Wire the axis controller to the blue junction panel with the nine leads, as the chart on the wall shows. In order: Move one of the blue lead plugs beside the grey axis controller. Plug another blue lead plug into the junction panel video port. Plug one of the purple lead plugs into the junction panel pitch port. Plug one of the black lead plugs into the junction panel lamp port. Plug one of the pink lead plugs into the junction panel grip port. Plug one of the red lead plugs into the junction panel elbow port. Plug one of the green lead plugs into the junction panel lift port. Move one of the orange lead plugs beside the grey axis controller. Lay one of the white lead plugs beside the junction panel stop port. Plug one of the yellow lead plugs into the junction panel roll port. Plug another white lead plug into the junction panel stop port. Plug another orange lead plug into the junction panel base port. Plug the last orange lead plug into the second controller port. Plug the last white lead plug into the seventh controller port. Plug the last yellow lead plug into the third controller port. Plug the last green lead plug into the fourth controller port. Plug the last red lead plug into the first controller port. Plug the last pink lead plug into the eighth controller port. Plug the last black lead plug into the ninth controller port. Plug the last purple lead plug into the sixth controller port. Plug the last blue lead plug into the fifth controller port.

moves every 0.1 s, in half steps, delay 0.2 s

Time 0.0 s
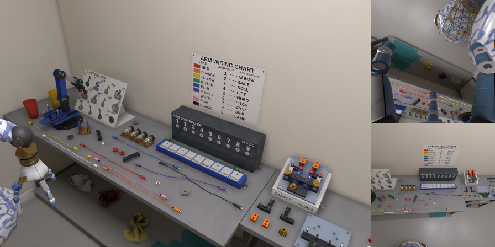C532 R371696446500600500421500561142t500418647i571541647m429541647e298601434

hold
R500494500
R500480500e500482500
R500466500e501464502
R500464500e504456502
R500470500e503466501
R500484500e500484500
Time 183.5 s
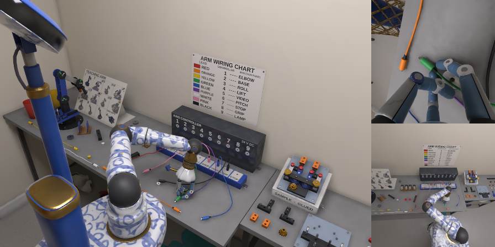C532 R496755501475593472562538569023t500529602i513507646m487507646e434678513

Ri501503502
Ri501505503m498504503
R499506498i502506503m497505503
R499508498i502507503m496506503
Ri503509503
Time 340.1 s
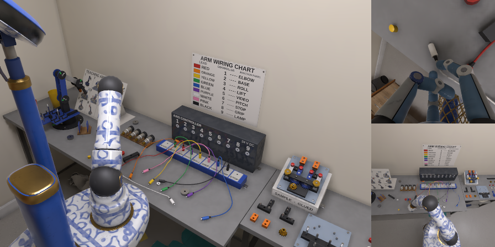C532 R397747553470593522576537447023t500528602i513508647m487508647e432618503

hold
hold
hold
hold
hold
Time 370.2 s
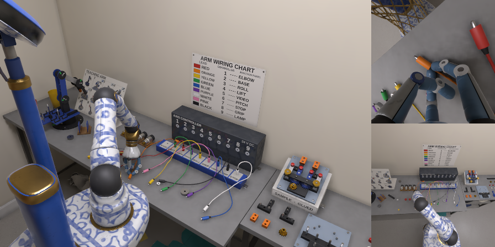C532 R432756541495593463513537592014t500528602i508500643m491500643e423635515

hold
hold
R500484500
R500466500
R502458499t500500501i487498493m513499493
R502460499i486496491m515497491
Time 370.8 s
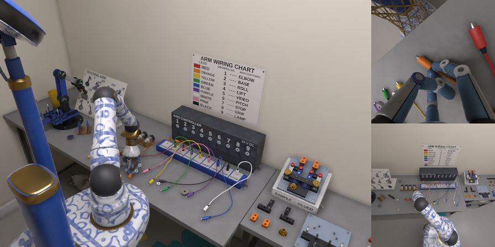C532 R432754541495593463513537592015t500528601i508501643m491502644e423634514

R500476500i485496490m516496490
Ri484495490m516495490
Rm517496489
Rt500500499i484496490m517496489
R501496502
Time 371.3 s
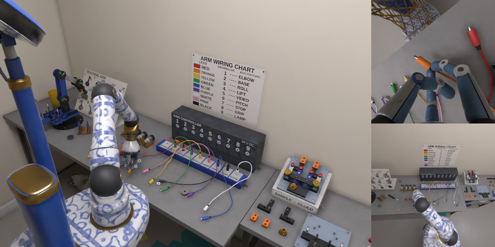C532 R432747541495593463513537592014t500528602i508499642m491499643e423629511

R502484503e495496496
R506466506e495486489
R512434511
R518406517504500499500
R519392518509500496500
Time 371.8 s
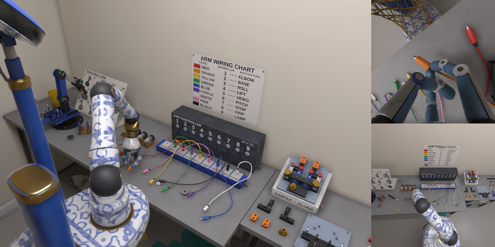C532 R433742542495593463513537592014t500528601i508498642m491499642e422627510

R521388517514500496500
R522390519518498495500
R522392519522498493500
R522392519527494489500
R522394519533488488500
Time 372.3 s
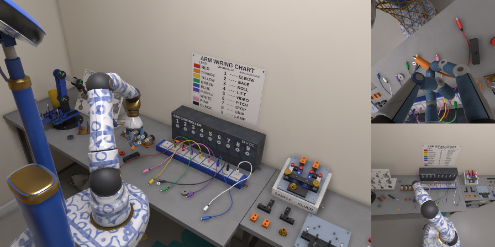C532 R439712548499597476513524596014t500528601i508498642m491499642e425611496

R528402524536484485500
R537416533537482483500
R547434548535480481500
R556448561530480480500
R563454569525482480500e500502507
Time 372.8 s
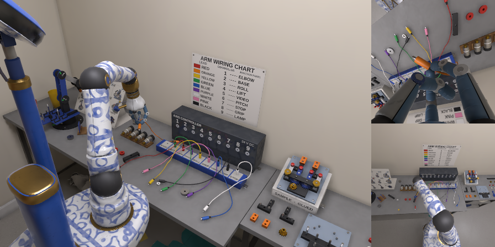C532 R448685556512599510501490599014t500528601i508498642m491499642e428598475

R567456571521482481500
R567454571517482482500
R568454572512482482500
R568456572511482481500
R565458572511482481500
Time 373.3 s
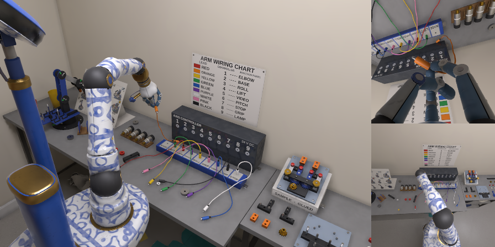C532 R466671576525591532480472594014t500528601i508498642m492499642e430599477

R560462568509484482500
R556466566508484480500
R554468565508484480500
R550470560508484480500
R538478546507484478500
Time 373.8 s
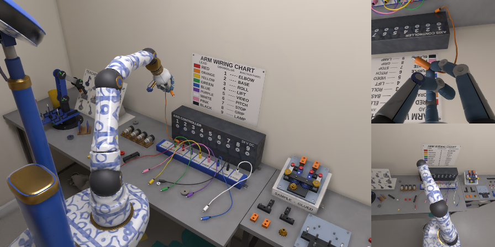C532 R484659597535582545459470586014t500528601i508498642m492499642e436607492

R525486529504486481500
R512494514502492489500
R503500505502496496500
R500502500
hold
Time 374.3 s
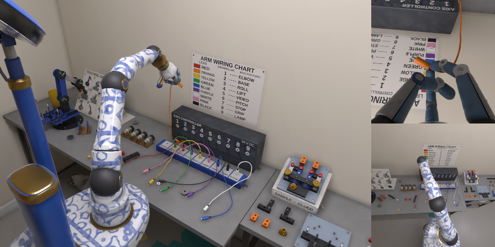C532 R490655604540576551447474581014t500528601i508498642m492499642e439610495

hold
hold
hold
hold
hold
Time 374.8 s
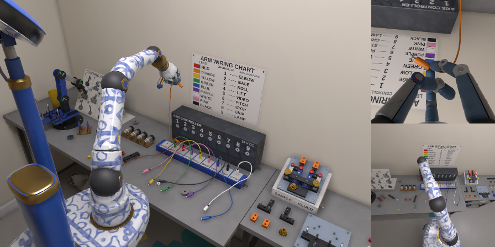C532 R490655604540576552447474580014t500528601i508498642m492499642e439610495

R503478501500494493500
R504452502499488484500
R503424501495486482500
R502406499492486481500
R498408494490488482500
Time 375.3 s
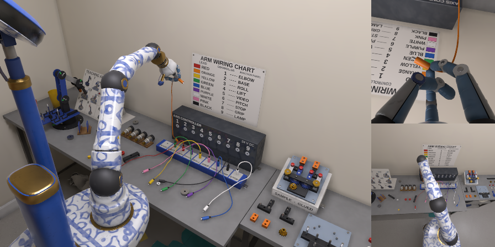C532 R491645605543573553439480576014t500528601i508498642m492499642e439610495

R493420486490488482500
R485448478490486482500
R478474471489486483500
R470488460487488485500
R463492452487488485500
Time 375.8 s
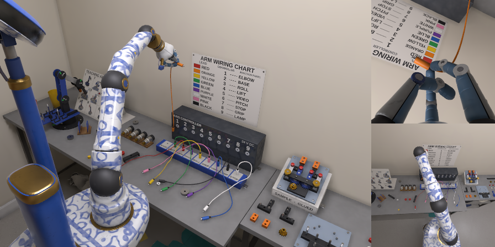C532 R488627600548570553427499568014t500528601i508498642m492499642e438608492

R456494442487488485500
R450494437486488486500e469464432
R442492428484488487500
R435490418483488485500
R430490410481488486500
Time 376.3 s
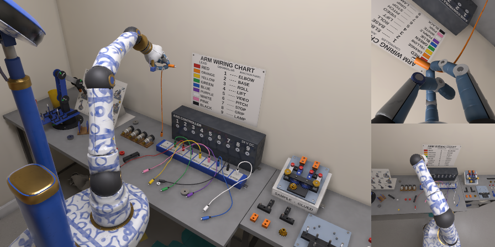C532 R475625583552569551420518558014t500528601i508498642m492499642e430597473

R426488408481488486500
R424490409481488486500
R426494412479488487500
R431496419478490488500
R436498427478490488500
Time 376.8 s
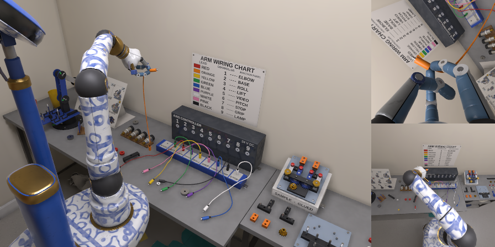C532 R455623558556569547418538542014t500528601i508498642m492499642e433591449

R445498436476488490500
R450498444476488490500
R458496456476490490500
R464498464476490490500
R469498472476488490500
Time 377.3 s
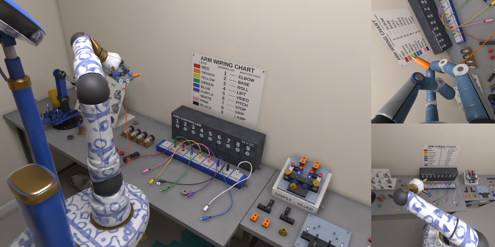C532 R441622541559571540419554523014t500528601i508498642m492499642e436591442

R477498480477488491500
R483506490479488490500
R489512495482490491500
R494508499488494493500
hold
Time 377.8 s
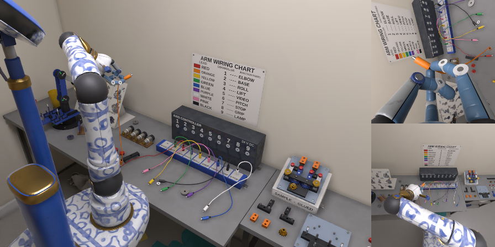C532 R435623536562572533424565502014t500528601i508498642m492499642e434591444

R500500500
hold
hold
hold
hold
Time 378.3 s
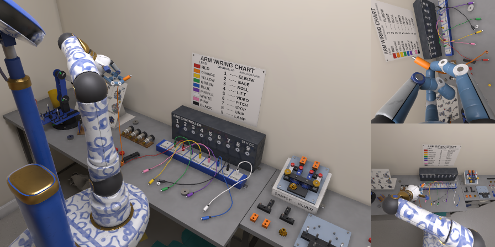C532 R435624536562572532425566500014t500528601i508498642m492499642e433591445

hold
hold
hold
R499530503492494496500
R498558504484488491500
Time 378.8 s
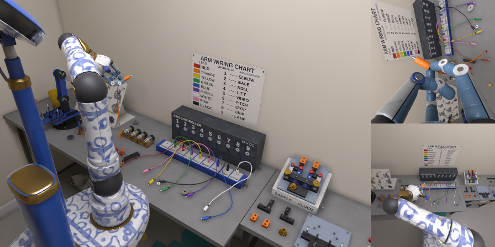C532 R435624536562572532425566500014t500528601i508498642m492499642e433591445

R497570507483488490500
R497572507482488491500
R497570507483488492500
R496562505484490494500
R497542502488494496500
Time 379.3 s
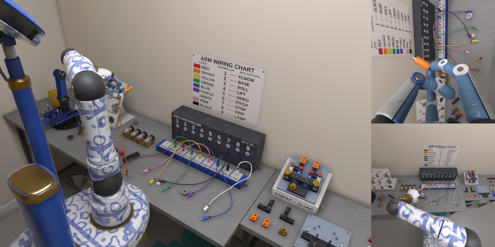C532 R434642537565570528432571481014t500528601i508498642m492499642e431591448

R499522503493496497500
R501508502497498499500
hold
hold
hold
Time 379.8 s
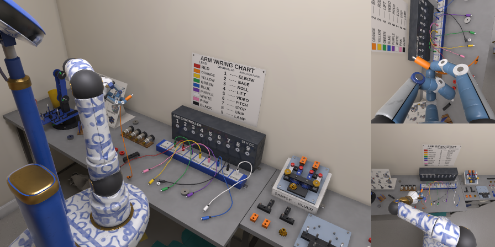C532 R434649538566570525434571475014t500528601i508498642m492499642e429591451

hold
hold
hold
R520498525
R541496554502504503500
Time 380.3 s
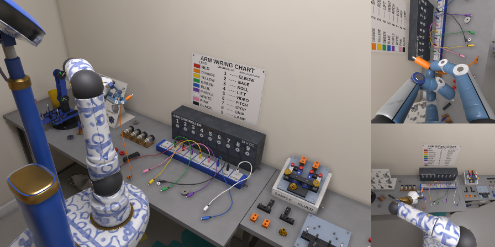C532 R434649538566570525434571475014t500528601i508498642m492499642e429591451

R556498576510514518500
R565504586520526530500
R566518583528538539500e491514554
R560534575535546544500e496516551
R551548565537550545500e504514545
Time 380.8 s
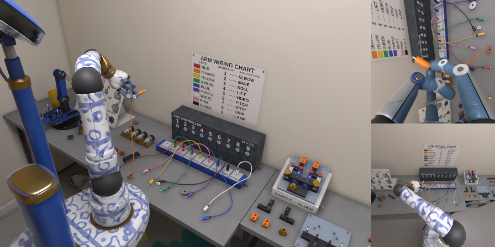C532 R448651558555580523418557497014t500528601i508498642m492499642e426594464

R546560558541552543500e508512540
R540570553542552541500
R536576546541552540500
R533578543543552539500
R532580541547552538500
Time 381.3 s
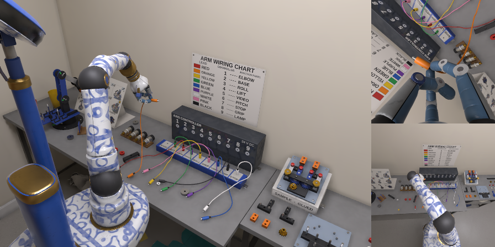C532 R460668574534589531417513554014t500528601i508498642m492499642e428598475

R531580539549550537500
R531578539551548536500
R528574539550544534500
R525568534548538533500
R525562529546534529500
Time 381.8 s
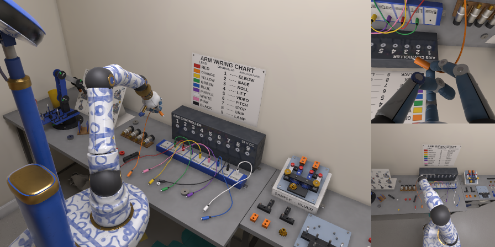C532 R467688585526581553450464579014t500528601i508498642m492499642e430601482

R522556526544528526500
R517550522540524524500
R516544520537520523500
R516544520538518520500
R515546522538516520500
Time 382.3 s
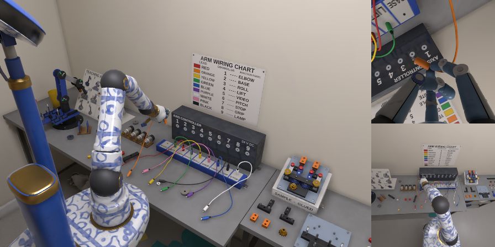C532 R474704595526560576489424564014t500528601i508498642m492499642e443608492

R515560526539514522500
R520576530538512520500
R516586523526508514500
R508586512513502505500
R501574502
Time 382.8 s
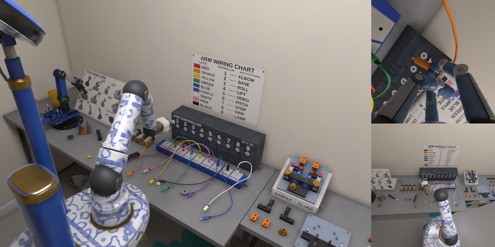C532 R479722602528539588510408538014t500528601i508498642m492499642e457627507

R496560493
R487536480501500502500
R478514471
R484504480
R496500493
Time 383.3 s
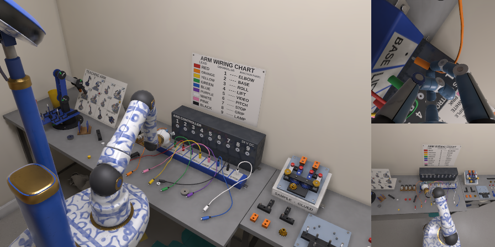C532 R477735599528537589511407536014t500528601i508498642m492499642e459637512

hold
hold
R501502494514500507500
R503508491526500514500
R504512492519500511500
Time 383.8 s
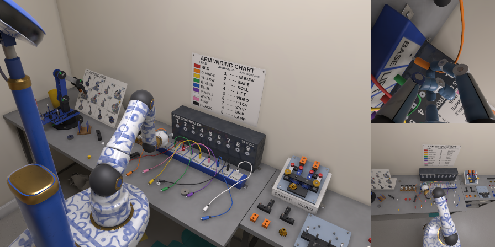C532 R476735598527534590513406532014t500528601i508498642m492499642e460638513

R499514496509498503500
R498516494t500500501
R499518496500500500500
R499514496t500500499i485496490m514494490
hold
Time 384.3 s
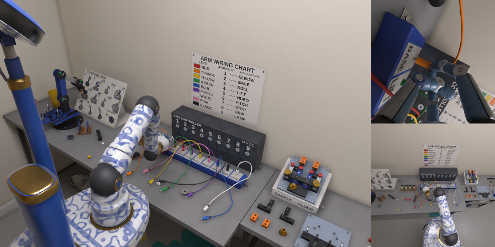C532 R476738596525526593517404522012t500528602i507500642m494501642e464644514

R502508499i485494489m513492490
hold
Rt500500501
R500502500
R500496500
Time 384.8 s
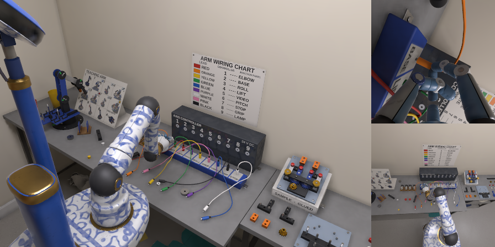C532 R476738596525526593517404522012t500528601i507501642m494502642e464644514

hold
hold
hold
hold
Rt500500499i505503502m494503502
Ri512507502m488507502
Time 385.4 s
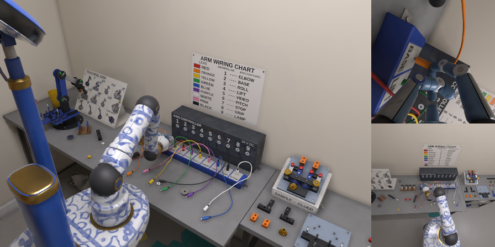C532 R476737596525526593517404522012t500528602i508498641m494500641e464643514

Ri511506501m489506501
Rt500500501i510507503m490507503
Ri501504503m499503503
Ri497503503m503502503
Rt500500501i495501502m505500502
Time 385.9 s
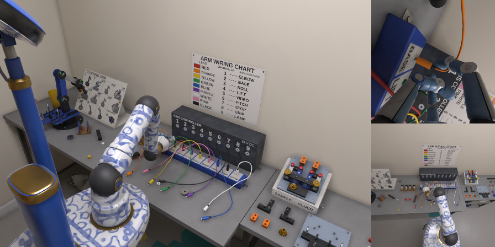C532 R476738596525527593517404523029t500528601i519505644m482507644e464643514

Ri496500501
Ri497500500
hold
hold
R498504501486500493500
R498506504474502486500
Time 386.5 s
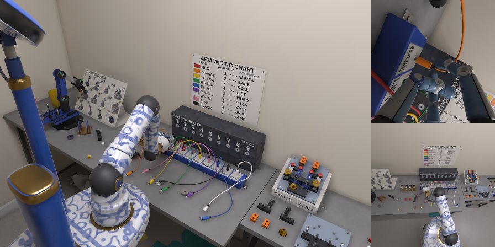C532 R476738596525527593517404523024t500528603i514507646m486508646e464643514

R497502502482502491500
R498502501
hold
R500498500498500501500
hold
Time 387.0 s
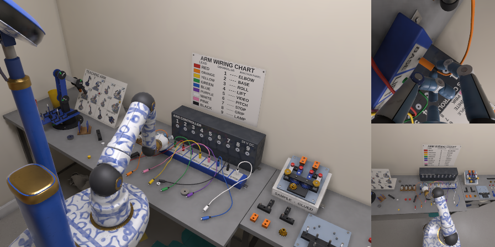C532 R476739597528536589512407535024t500528603i513507646m486508646e460640514

R500500500
hold
hold
Ri484491492m516491492
hold
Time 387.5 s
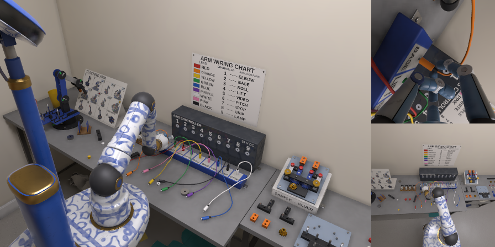C532 R476739597528537589512407535024t500528603i513507646m486508646e460639514

Ri485492492m515492492
Ri482492488m518492488
Ri481493488
Rt500500499m518493488
Ri482495489m518494489
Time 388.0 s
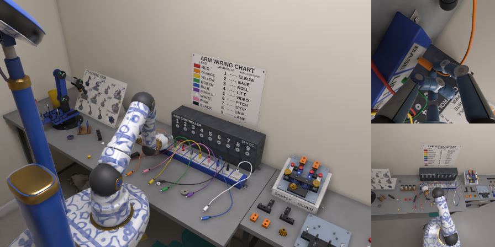C532 R476739597528537589512407535015t500528603i509502644m491502644e460639513

Rt500500499
hold
hold
R502510499
R503514501
R503520501
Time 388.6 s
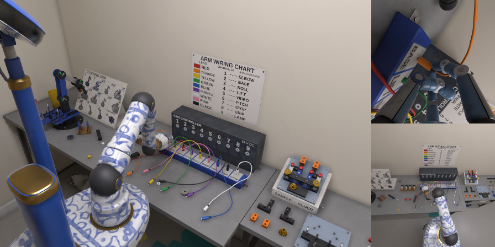C532 R476739597528537589512407535015t500528601i509502644m491502644e460639514

R502522499
R501524497
R501522497
hold
R500516500
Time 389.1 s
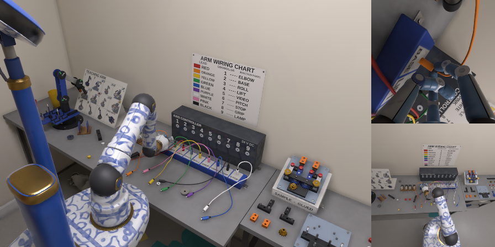C532 R476741597528536589512407534017t500528601i509505644m491505644e460642514

R500506500
R500498500
R501496502t500500501
R500494500i482493489m518493489
Ri482495489
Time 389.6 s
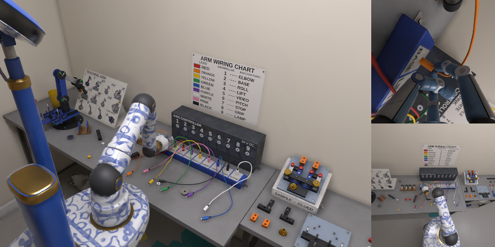C532 R476740597528537589512407535016t500528601i509504644m491504644e460641514

Ri482497490m518496490
hold
hold
Rt500500498i500502498m500502498
Rt500500499i509505499m491505499
Ri509505499m491505499
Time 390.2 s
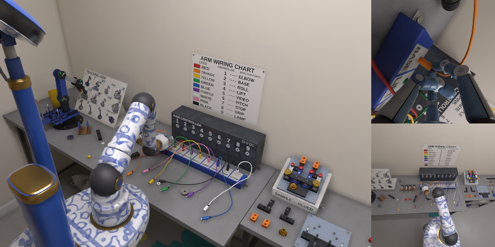C532 R476740597528537589512407535016t500528602i509502644m490502644e460640514

Ri509505499m491505499
Rt500500501i502503502m498503502
Ri498501503m503501503
Ri495499503m505499503
Ri496499502m504499502
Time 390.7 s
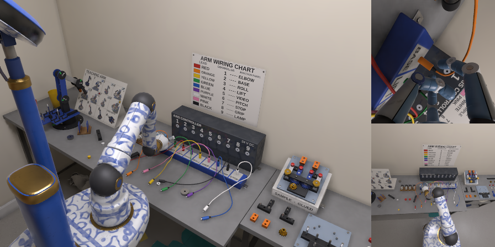C532 R476740597528537589512407535029t500529602i517508644m482508645e460640514

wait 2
Rm501500500
hold
R499496496
R493480476
R483464453497500502500
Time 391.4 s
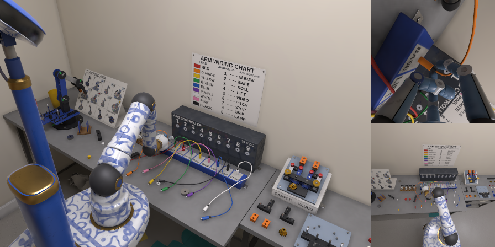C532 R476740597528537589512407535024t500529602i513507646m486508647e460640514

R471460442483502511500
R461466439467502520500
R458476444459504525500
R460484452457506526500
R460490459457506526500
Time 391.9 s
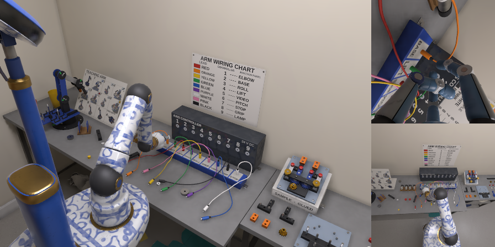C532 R469732583524554581521416550024t500529602i513507646m486508647e455620502

R462494461457506526500
R462496461456506525500
R462496461456506525500
R460498462456508525500
R460502462455508523500
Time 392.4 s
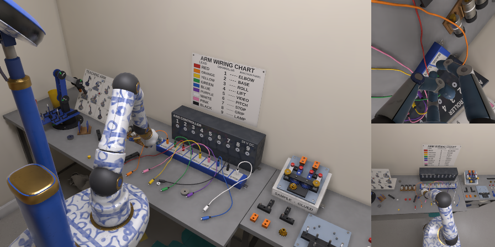C532 R458731570511584553541448575024t500529602i513507646m486508647e444609493

R459506460452510522500
R458510456450510522500
R456514452445512522500
R453522452442512525500
R455540455442510522500
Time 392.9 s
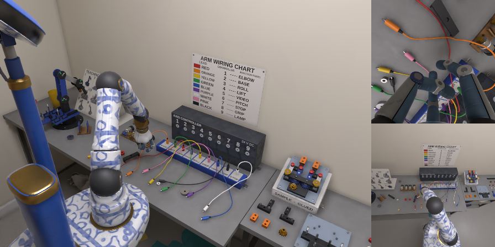C532 R446733558493599512555494583024t500529602i513507646m486508647e432613498

R463556462447510519500
R477562477466506513500
R491558490486502507500
R499534496
R502510499
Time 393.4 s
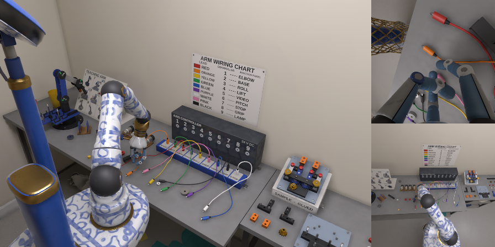C532 R436746547477593471558537572024t500529602i513507646m486508647e433630513

hold
R500500500
R497502499500502500500
R486514493500504500500
R473530489500506500500
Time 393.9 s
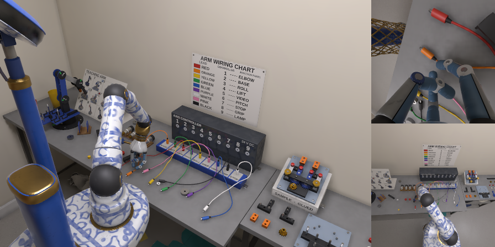C532 R436749547476593471559538572024t500529602i513507646m487508647e434631513

R477536491
R490532492
R498518497
Ri502504502m498504502
Ri503508504m496508504
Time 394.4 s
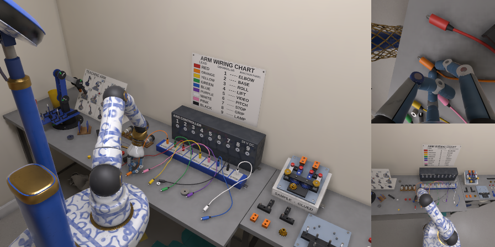C532 R432755545475593472561537570020t500529602i512504645m488505645e432633515

Ri504511505m496511505
Ri491502500m509501500
Ri481492487m519493488
Ri481492487
Rt500500499i485496490m515496490
